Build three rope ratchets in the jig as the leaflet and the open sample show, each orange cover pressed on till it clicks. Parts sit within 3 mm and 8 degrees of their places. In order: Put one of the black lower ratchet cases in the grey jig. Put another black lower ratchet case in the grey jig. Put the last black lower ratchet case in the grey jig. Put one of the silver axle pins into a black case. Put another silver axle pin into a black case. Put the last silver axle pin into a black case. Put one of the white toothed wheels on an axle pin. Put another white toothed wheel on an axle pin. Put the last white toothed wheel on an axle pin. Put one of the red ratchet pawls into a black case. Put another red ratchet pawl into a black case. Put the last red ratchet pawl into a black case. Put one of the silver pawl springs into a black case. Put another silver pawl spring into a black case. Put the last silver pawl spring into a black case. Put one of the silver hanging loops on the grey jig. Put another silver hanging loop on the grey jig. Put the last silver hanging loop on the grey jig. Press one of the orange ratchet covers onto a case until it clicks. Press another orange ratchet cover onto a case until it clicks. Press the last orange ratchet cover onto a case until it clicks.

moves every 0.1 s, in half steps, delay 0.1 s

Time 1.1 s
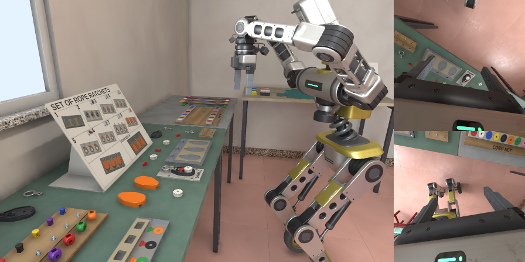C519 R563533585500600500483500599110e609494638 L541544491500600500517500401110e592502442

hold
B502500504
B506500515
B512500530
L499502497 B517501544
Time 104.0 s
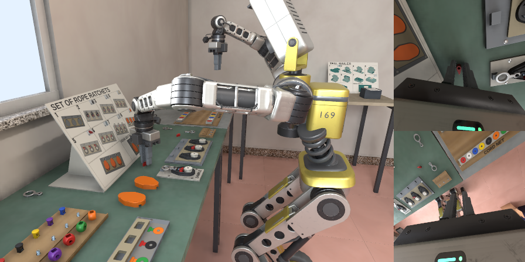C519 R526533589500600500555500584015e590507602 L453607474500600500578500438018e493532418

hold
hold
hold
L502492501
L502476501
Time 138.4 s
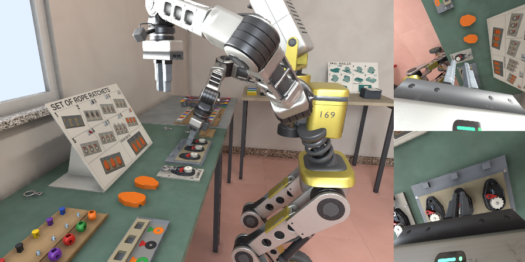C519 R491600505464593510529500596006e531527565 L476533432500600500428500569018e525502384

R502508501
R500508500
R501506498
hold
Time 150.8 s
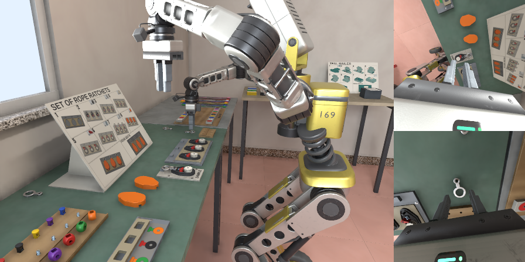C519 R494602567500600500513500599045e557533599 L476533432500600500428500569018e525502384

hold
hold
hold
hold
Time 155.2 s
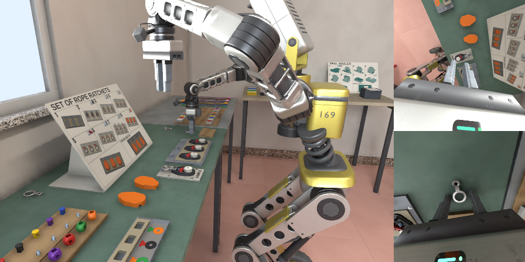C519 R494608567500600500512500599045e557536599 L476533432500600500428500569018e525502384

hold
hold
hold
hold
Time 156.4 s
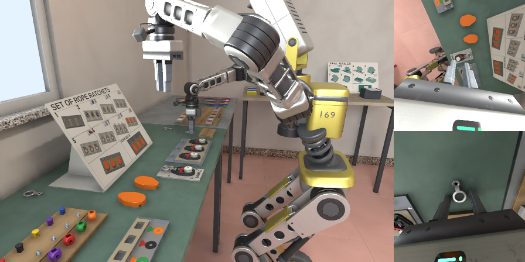C519 R494608567500600500512500599045e557536599 L476533432500600500428500569018e525502384

hold
hold
hold
hold
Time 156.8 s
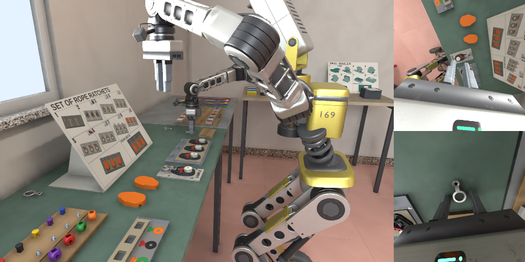C519 R494608567500600500512500599045e557536599 L476533432500600500428500569018e525502384

R500500500500500500460
R500500500500500500460
R500500500500500500467
hold
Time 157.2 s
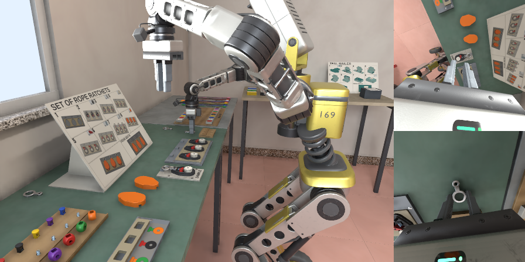C519 R494608567500600500512500599031e557536599 L476533432500600500428500569018e525502384

R500494500
R500480500
R501462498500504500500
R504444493500512500500
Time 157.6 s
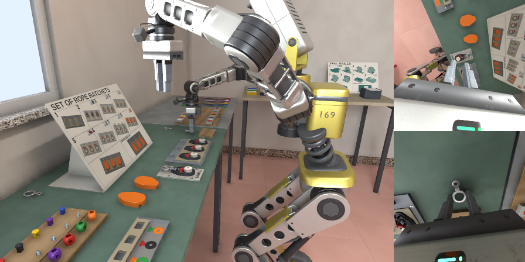C519 R494604567500600500513500599031e557534599 L476533432500600500428500569018e525502384

R510434483500532500500
R519438465500562500500e505462496
R528454449500586500500e502462492
R529472443500596500500e499474493
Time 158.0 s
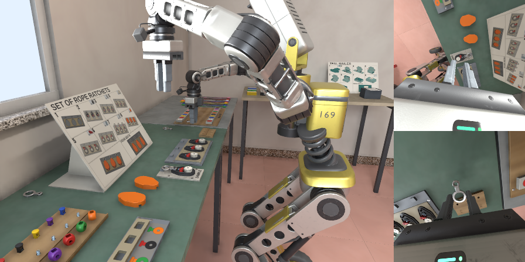C519 R498591560500600500551500586031e558527598 L476533432500600500428500569018e525502384

R529486443498600499500e496478491
R531496444498600499500
R531500444498600499500
R529500443500600500500
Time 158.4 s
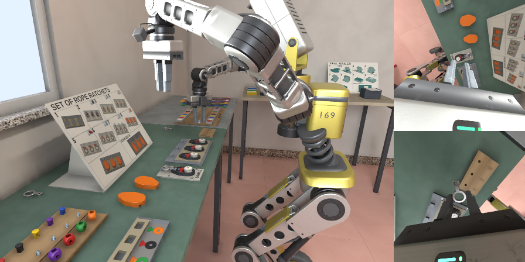C519 R503590550500600500592500539031e558524597 L476533432500600500428500569018e525502384

R529500443500600500500
R531500444500600500500e485474478
R530500446500600500500e485474478
R531500444500600500500e482474474
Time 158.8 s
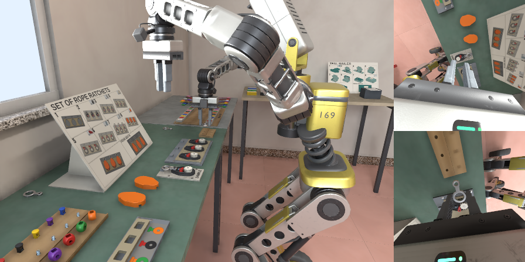C519 R510590538500600500595500467031e555520593 L476533432500600500428500569018e525502384

R529500443498600499500e482474471
R530500446500600500500e482470467
R530502446500600500500e481470464
R529500443500600500500e481470460
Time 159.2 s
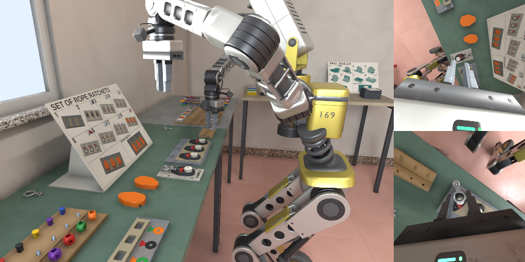C519 R516590526500600500549500413031e551514587 L476533432500600500428500569018e525502384

R529500443500598500500e482468458
R529500448500594500500e484468455
R525500455500582500500e488470459
R518500467500560500500e492478468
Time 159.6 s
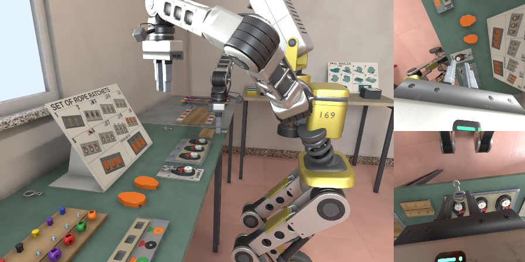C519 R523590513500600501476501403031e546506575 L476533432500600500428500569018e525502384

R511500481498536499500
R504500493498516499500
R501500498
hold
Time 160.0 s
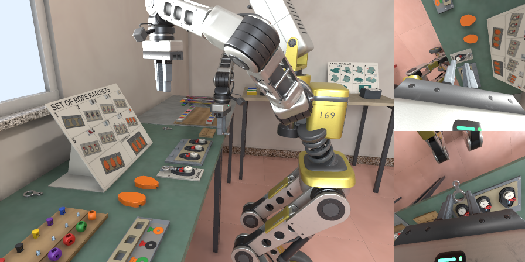C519 R525590511500600500460500408031e546504573 L476533432500600500428500569018e525502384

hold
hold
hold
B501500501
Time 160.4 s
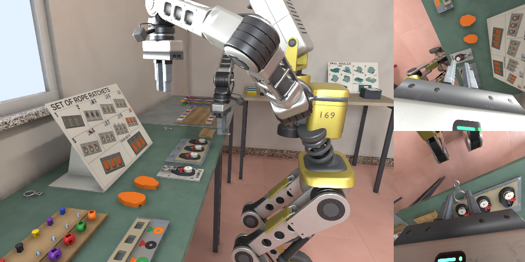C519 R525590511500600500460500408031e546504573 L476533432500600500428500569018e525502384

B510500506
B524500515
R497502501500500500500 B540501525
R496502500 L496502500 B551502532
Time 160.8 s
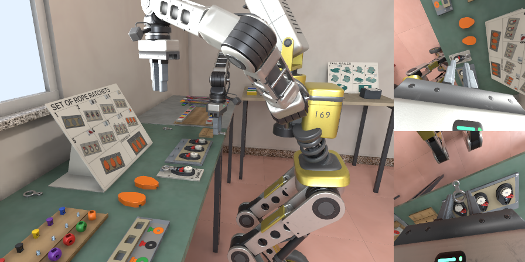C519 R518590511500600500463500407031e540504573 L472532430500600500426500567018e523502384

B557502536
B557502536
L501500498 B552501532
B542501526
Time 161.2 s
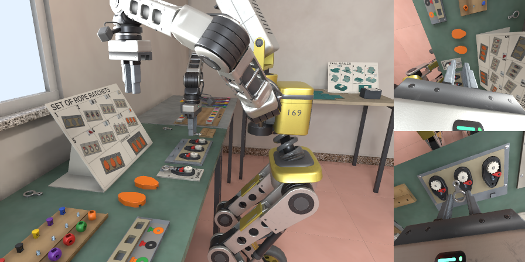C519 R492590508500600500472500404031e509504573 L454533424500600500419500559018e510502383

B527501518
L503498502 B511500508
L503498502
R503498502
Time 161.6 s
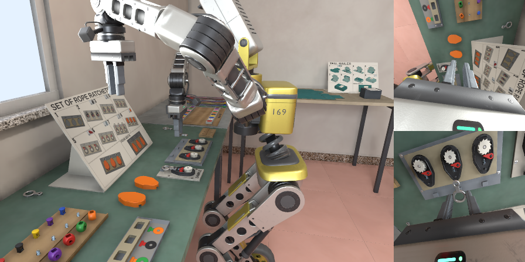C519 R481590507500600500477500403031e491504571 L447533420500600500417500555018e504502382

hold
hold
hold
hold
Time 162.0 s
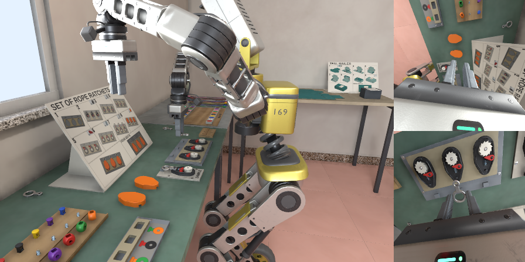C519 R482590507500600500477500403031e492504571 L448533421500600500417500555018e504502383

hold
hold
hold
hold
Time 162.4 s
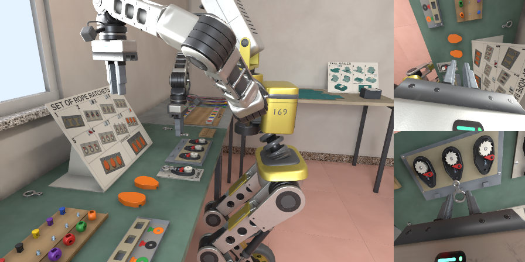C519 R482590507500600500477500403031e492504572 L448533421500600500417500555018e504502383

hold
R500518500
R499538502
R499548502
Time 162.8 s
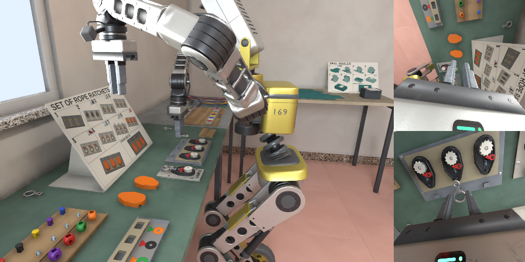C519 R482592507500600500477500403031e491505571 L448533421500600500417500555018e504502383

R499544502
R499526502
hold
R500500500
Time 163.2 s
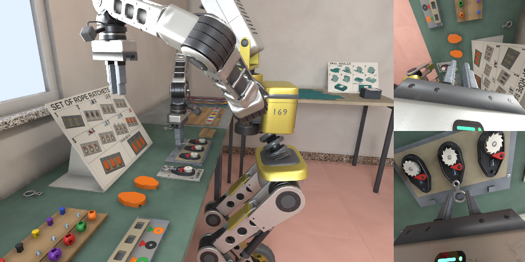C519 R481600507500600500477500403031e488509570 L448533421500600500417500555018e504502383

R500500500
hold
hold
hold
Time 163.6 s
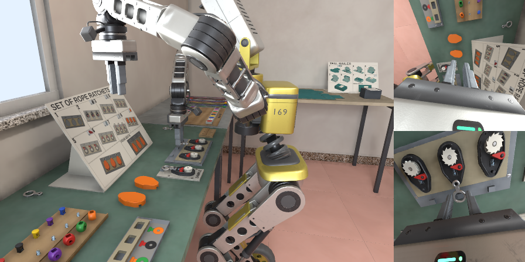C519 R481600507500600500477500403031e488509569 L448533421500600500417500555018e504502383

hold
hold
hold
hold
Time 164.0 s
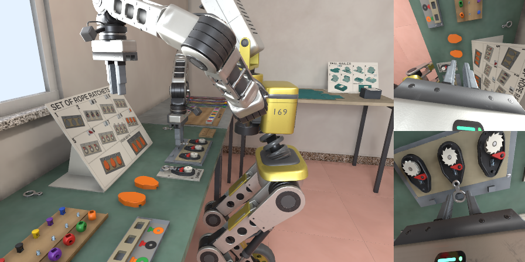C519 R481600507500600500477500403031e488509569 L448533421500600500417500555018e504502383

hold
hold
hold
hold
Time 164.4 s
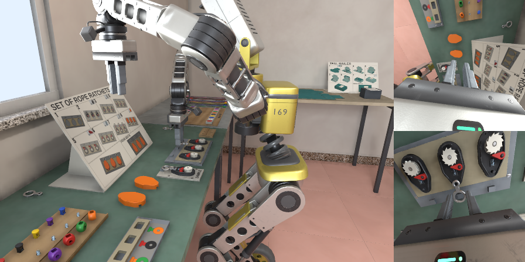C519 R481600507500600500477500403031e488509569 L448533421500600500417500555018e504502383

hold
hold
hold
hold
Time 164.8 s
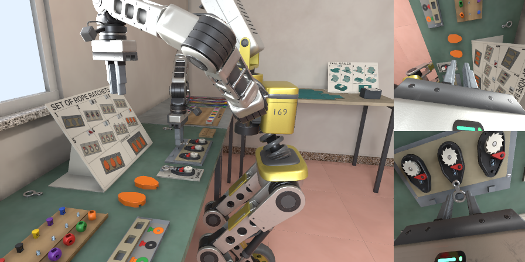C519 R481600507500600500477500403031e488509569 L448533421500600500417500555018e504502383

hold
hold
hold
hold
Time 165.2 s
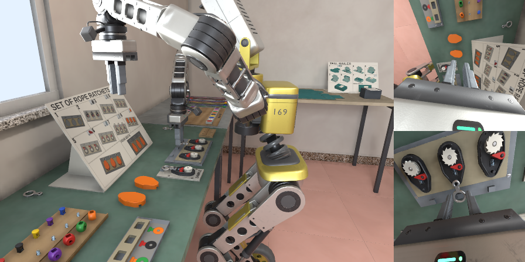C519 R481600507500600500477500403031e488509569 L448533421500600500417500555018e504502383

hold
hold
hold
hold
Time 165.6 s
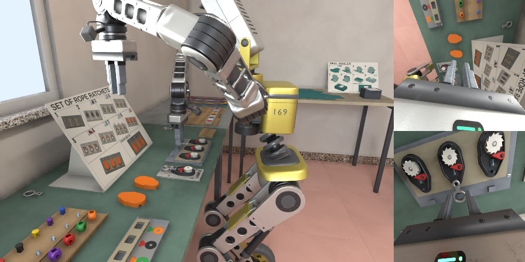C519 R481600507500600500477500403031e488509569 L448533421500600500417500555018e504502383

hold
hold
hold
hold
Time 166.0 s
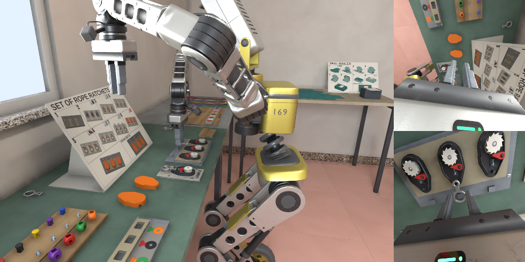C519 R481600507500600500477500403031e488509569 L448533421500600500417500555018e504502383

hold
hold
hold
hold
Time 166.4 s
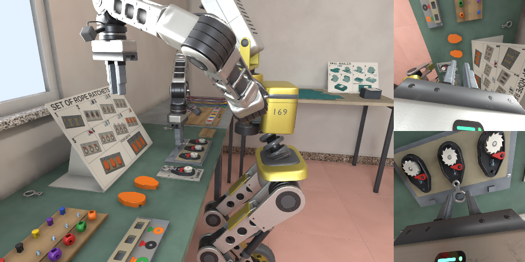C519 R481600507500600500477500403031e488509569 L448533421500600500417500555018e504502383

hold
hold
hold
hold
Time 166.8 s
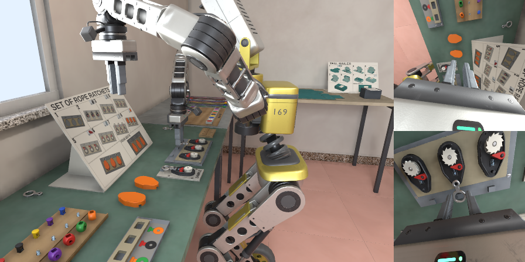C519 R481600507500600500477500403031e488509569 L448533421500600500417500555018e504502383

hold
hold
hold
hold
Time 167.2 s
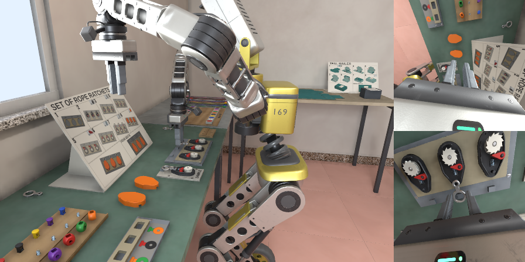C519 R481600507500600500477500403031e488509569 L448533421500600500417500555018e504502383

hold
hold
hold
hold
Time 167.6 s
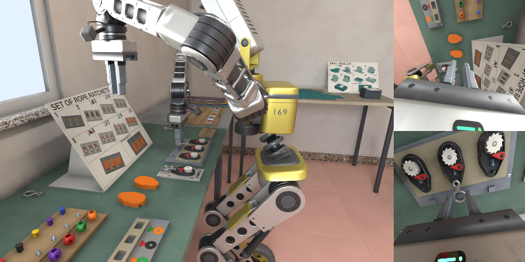C519 R481600507500600500477500403031e488509569 L448533421500600500417500555018e504502383

hold
hold
hold
hold
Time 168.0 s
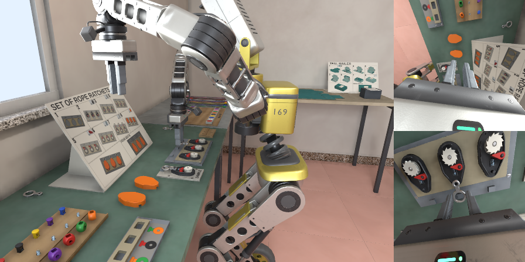C519 R481600507500600500477500403031e488509569 L448533421500600500417500555018e504502383

hold
hold
hold
R503504499
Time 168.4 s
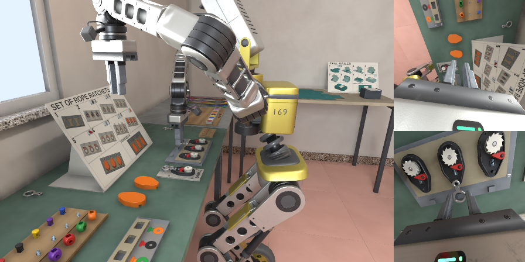C519 R481600507500600500477500403031e488509569 L448533421500600500417500555018e504502383

R503506499500498500500
R503508499
R501510498500498500500
R500512500
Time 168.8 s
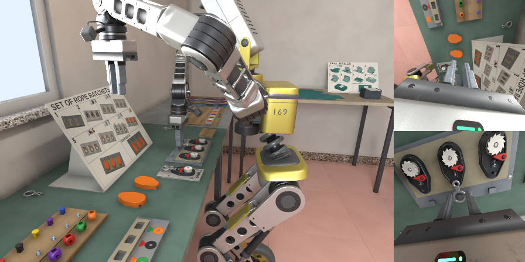C519 R482601507500600500478500402031e487509569 L448533421500600500417500555018e504502383

R500512500
R500510500
R500508500
hold
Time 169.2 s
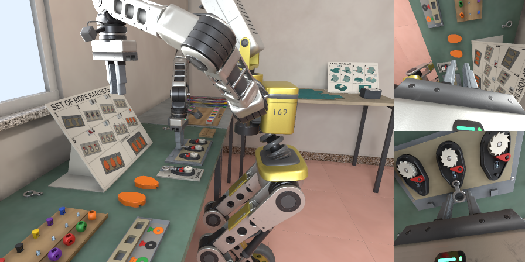C519 R482603507500600500478500402031e487510568 L448533421500600500417500555018e504502383

hold
hold
hold
hold
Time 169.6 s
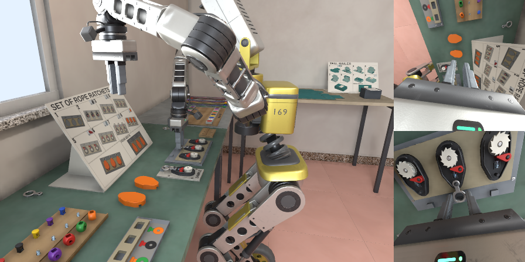C519 R482604507500600500478500402031e487511568 L448533421500600500417500555018e504502383

hold
hold
hold
hold
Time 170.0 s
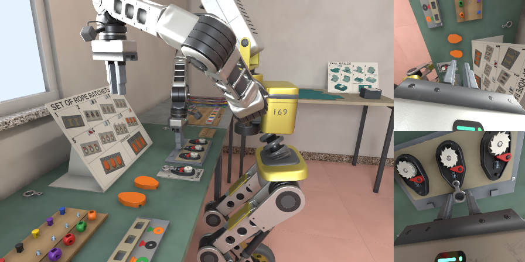C519 R482604507500600500478500402031e487511568 L448533421500600500417500555018e504502383

hold
hold
hold
hold
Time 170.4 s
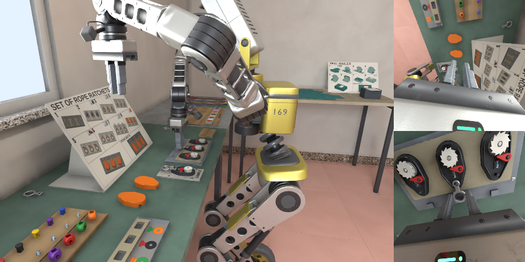C519 R482604507500600500478500402031e487511568 L448533421500600500417500555018e504502383

hold
hold
hold
hold
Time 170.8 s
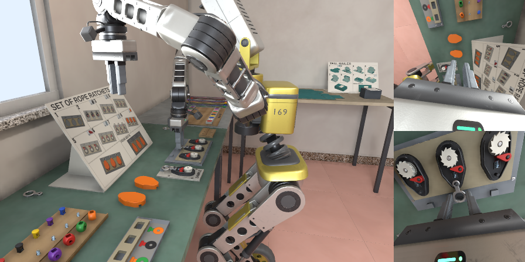C519 R482604507500600500478500402031e487511568 L448533421500600500417500555018e504502383

hold
hold
hold
hold
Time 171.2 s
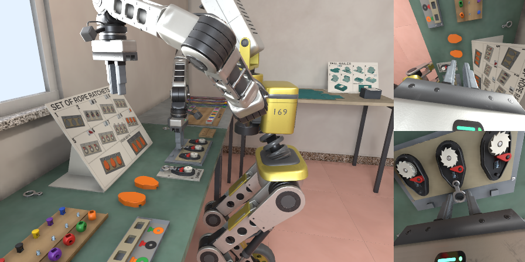C519 R482604507500600500478500402031e487511568 L448533421500600500417500555018e504502383

hold
hold
hold
hold
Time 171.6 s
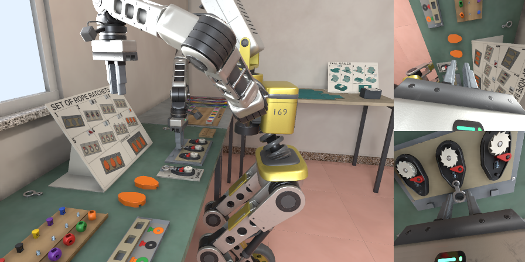C519 R482604507500600500478500402031e487511568 L448533421500600500417500555018e504502383

hold
hold
hold
hold
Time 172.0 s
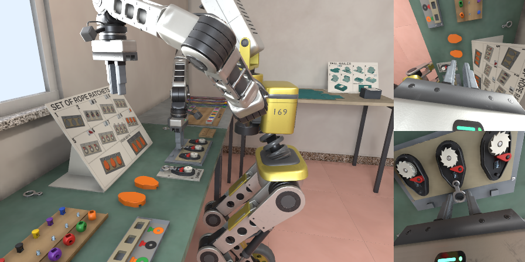C519 R482604507500600500478500402031e487511568 L448533421500600500417500555018e504502383

hold
hold
hold
hold
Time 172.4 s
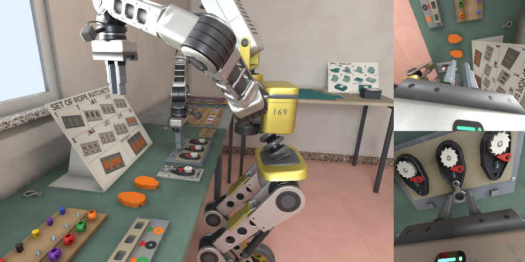C519 R482604507500600500478500402031e487511568 L448533421500600500417500555018e504502383

hold
hold
hold
hold
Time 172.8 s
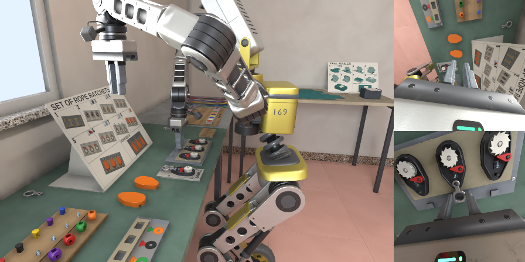C519 R482604507500600500478500402031e487511568 L448533421500600500417500555018e504502383

hold
hold
hold
hold
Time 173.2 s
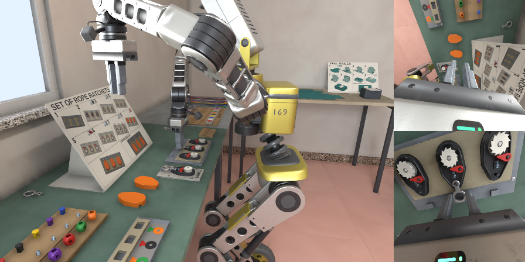C519 R482604507500600500478500402031e487511568 L448533421500600500417500555018e504502383

hold
hold
hold
hold
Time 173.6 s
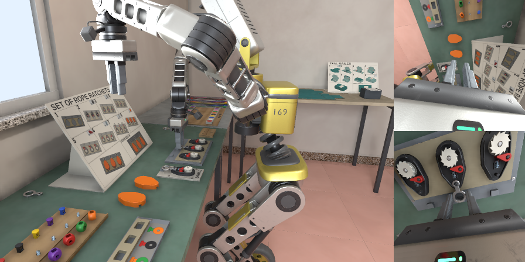C519 R482604507500600500478500402031e487511568 L448533421500600500417500555018e504502383

hold
hold
hold
hold
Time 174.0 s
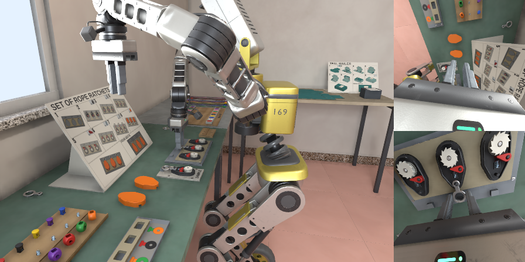C519 R482604507500600500478500402031e487511568 L448533421500600500417500555018e504502383

hold
hold
hold
hold
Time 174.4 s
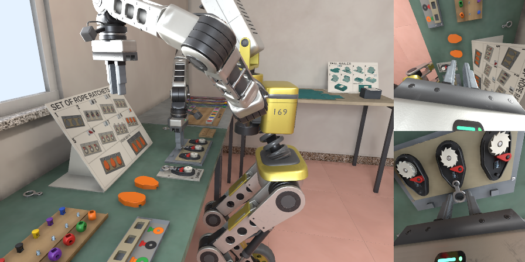C519 R482604507500600500478500402031e487511568 L448533421500600500417500555018e504502383

hold
hold
hold
hold
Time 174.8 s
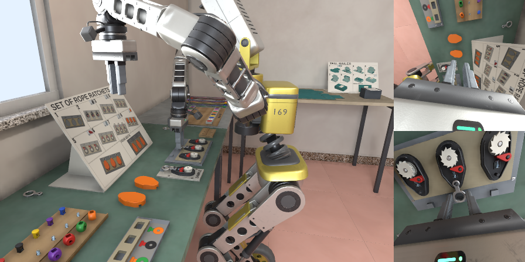C519 R482604507500600500478500402031e487511568 L448533421500600500417500555018e504502383

hold
hold
hold
hold
